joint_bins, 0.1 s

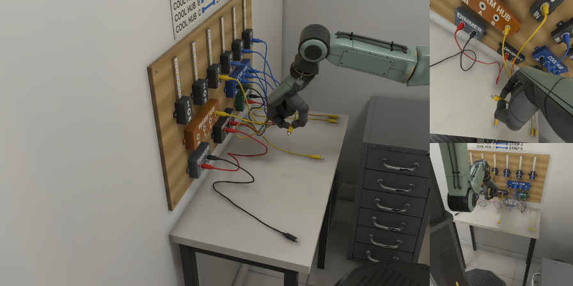R joints -33 -11 115 -15 -88 23, 383 157 149, -26 -16 -95, 96 9 -28, 0, tips 23 45 128, 24 69 131, 8 54 75, -14 52 67. Torso joints 801. Base. Camera -223 1052 780, 61 -59 -53, -72 -69 -6

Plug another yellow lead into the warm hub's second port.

114 129 128 112 125 157 0 128 128 128 128 128 128 128 128 128 128 128 128 128 128 128 128
